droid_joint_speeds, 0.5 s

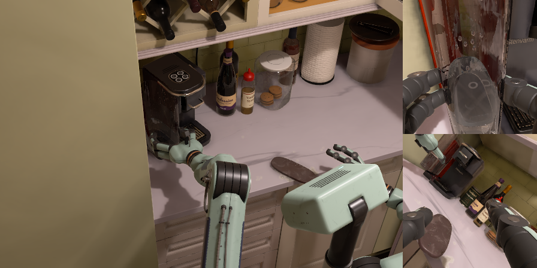R joints 105 52 63 124 53 52 -125, 527 -423 117, 85 52 9, 36 -70 62, 86, tips 0 -61 176, 15 32 192, -15 61 184. L joints -45 61 -33 93 62 -47 80, 857 38 138, 96 17 -21, 17 -99 -1, 62, tips 0 43 176, 15 -42 179, -15 -40 177. Torso joints 505. Camera -493 481 1493, 67 -28 -69, -39 -92 0

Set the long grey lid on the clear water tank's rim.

[0.01, -0.12, 0.03, 0.03, 0.08, 0.05, 0.18, 0.44, 0.000, 0.000, 0.000, 0.000, 0.000, 0.000, 0.000, 0.000, 0.000, 0.10, 0.13, -0.03, -0.30, 0.01, 0.17, -0.14, 0.69, 0.000, 0.000, 0.000, 0.000, 0.000, 0.000, 0.000, 0.000, 0.000, 0.001]
